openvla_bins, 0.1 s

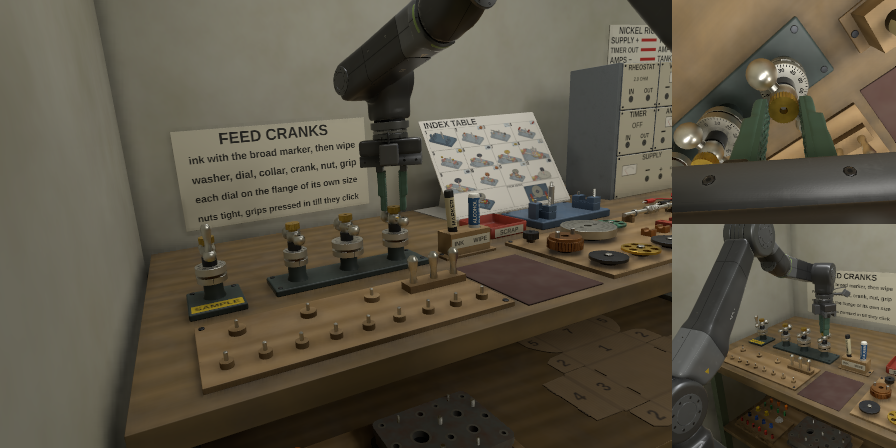R 109 -38 790, 8 97 23, 97 -2 -24, 24. Camera 1129, -8 -97 -22

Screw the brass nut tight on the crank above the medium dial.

128 128 129 131 159 135 31
